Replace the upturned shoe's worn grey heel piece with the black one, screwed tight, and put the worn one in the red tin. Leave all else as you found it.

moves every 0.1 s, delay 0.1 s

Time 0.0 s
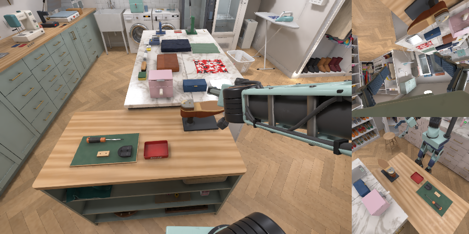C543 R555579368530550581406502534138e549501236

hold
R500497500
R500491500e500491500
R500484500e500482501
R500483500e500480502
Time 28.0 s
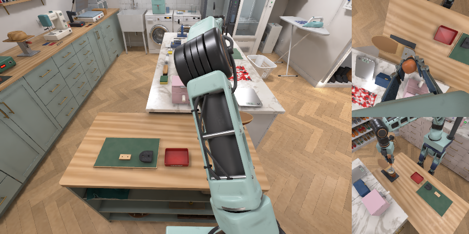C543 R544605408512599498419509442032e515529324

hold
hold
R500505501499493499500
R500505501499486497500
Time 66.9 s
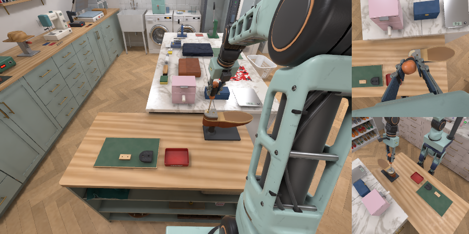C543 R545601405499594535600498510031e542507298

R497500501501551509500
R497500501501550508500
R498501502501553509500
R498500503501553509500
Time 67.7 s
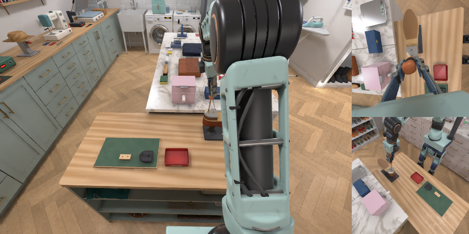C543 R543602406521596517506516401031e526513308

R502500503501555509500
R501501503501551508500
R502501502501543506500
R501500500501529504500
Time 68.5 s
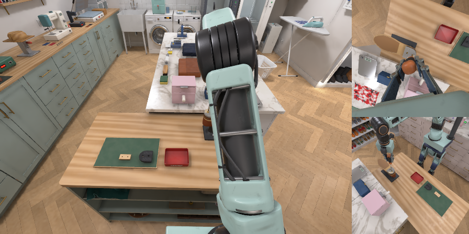C543 R544602408513599500419511443031e523524321

R499505499
R499510499
R500508499500500499500
R500505500500499499500
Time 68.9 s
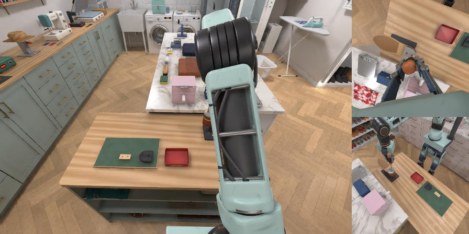C543 R544603408514599501419512442031e523524321

R501505501499492499500
R501505501499483497500
R500505500499469495500
R500505499499456493500
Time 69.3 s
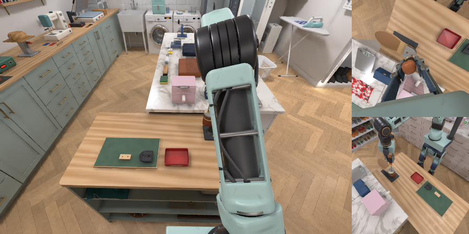C543 R544603408516599503431514428031e522522320

R500505499499450492500
R500506499498448491500
R501506500498448491500
R501506499498447491500
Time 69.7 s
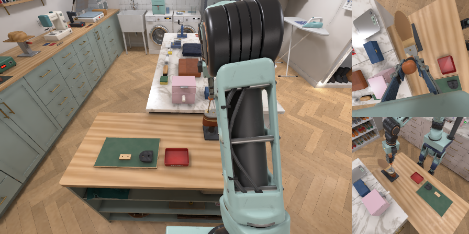C543 R543603407521596517500517402031e524515311

R502506499498447492500
R502506500498450492500
R502506500498457493500
R501506500498466494500
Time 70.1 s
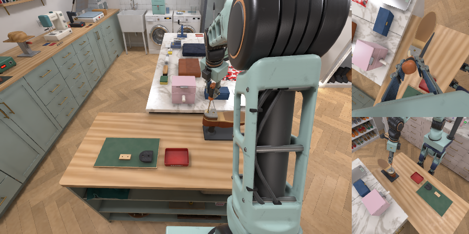C543 R544603406514594530570512429031e530509303

R500506501499481496500
R500506501
hold
hold
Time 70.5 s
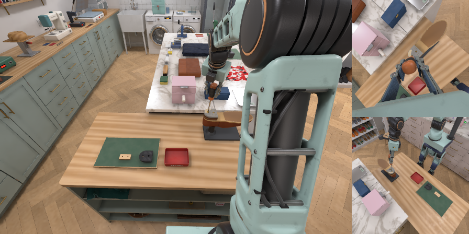C543 R544603406511594533585508448031e534508301

R501498501
R501492501499501500500
R501491501499508501500
R502496501499518503500
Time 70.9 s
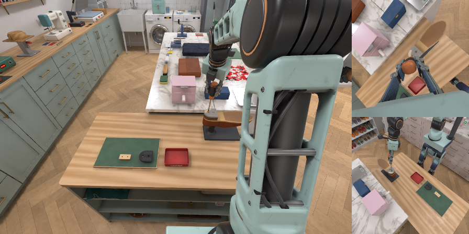C543 R544601406511594531584508446031e534507300

R504500504499532505500
R506500506499545507500
R507500507498551507500
R507501507498552506500
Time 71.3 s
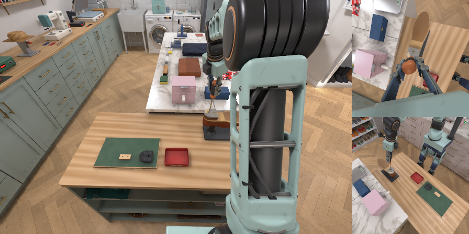C543 R546601407518596521542512410031e530511306

R508502507498553505500
R509502506498554505500
R509503506498553505500
R510504506498552504500
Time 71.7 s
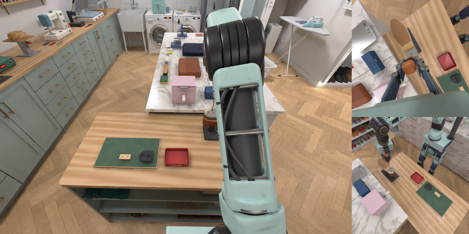C543 R550602410519598501463508407031e526523321

R508504505499541502500
R506503503499529501500
R502500500500515501500
R501500500
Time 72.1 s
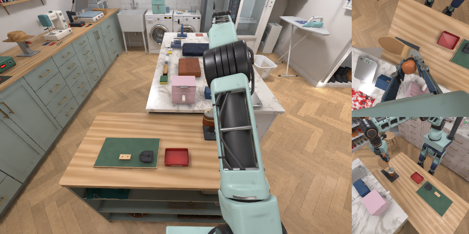C543 R553603412513599489420504440031e530536332

hold
hold
R500503500
R500506500
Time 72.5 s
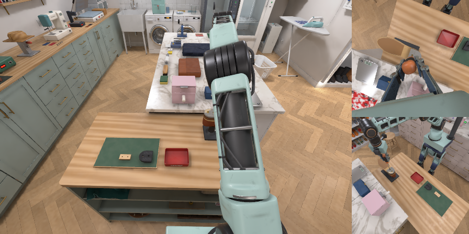C543 R553603412512599489419504441031e530536333

R500507500
R500505500
R500504500
hold
